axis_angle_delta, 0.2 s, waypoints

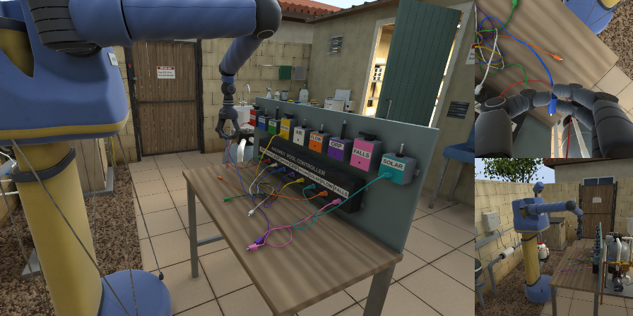R 648 124 219, 0 1 -100, -65 76 0, 3, tips 0 -16 157, 15 6 160, -15 13 160. Base. Camera 278 -1075 550, 31 89 -33, 94 -33 2

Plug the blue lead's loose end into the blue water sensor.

position: 2.2 0.7 3.9; rotation: 0.01 0.04 -1.00 15.0; gripper: 0.0; thumb: 0.0 1.9 -1.2; index: 0.0 -1.7 -1.1; middle: 0.0 -1.8 -1.0
base: 0.0 0.0 0.0
